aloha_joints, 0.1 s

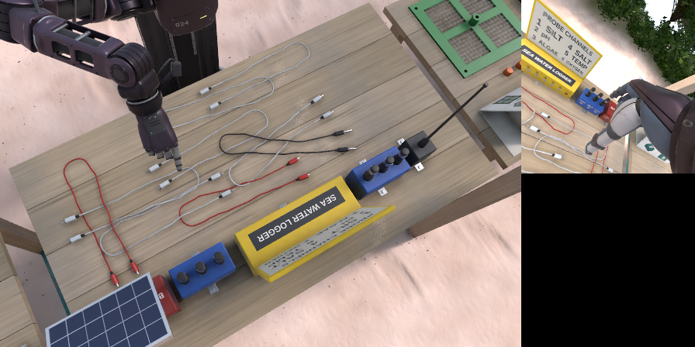R joints 147 43 -125 97 -78 68 -133, 519 -187 377, 0 0 -100, 100 0 0, 61, tips 13 -11 103, 13 89 104, 5 37 62, -9 33 57, -18 32 50. Torso joints 635. Base. Camera 883 -194 1231, -26 17 -95, 40 91 6
[2.562, 0.756, -2.176, 1.701, -1.353, 1.189, -2.315, 0.75, 0.013, -0.011, 0.103, 0.013, 0.089, 0.104, 0.005, 0.037, 0.062, -0.009, 0.033, 0.057, -0.018, 0.032, 0.050, 0.635, 0.000, 0.000, 0.000]

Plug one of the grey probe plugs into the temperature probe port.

[2.571, 0.758, -2.175, 1.712, -1.353, 1.193, -2.308, 0.76, 0.013, -0.010, 0.103, 0.014, 0.089, 0.104, 0.005, 0.036, 0.063, -0.009, 0.033, 0.056, -0.018, 0.033, 0.050, 0.635, 0.035, -0.008, 0.077]
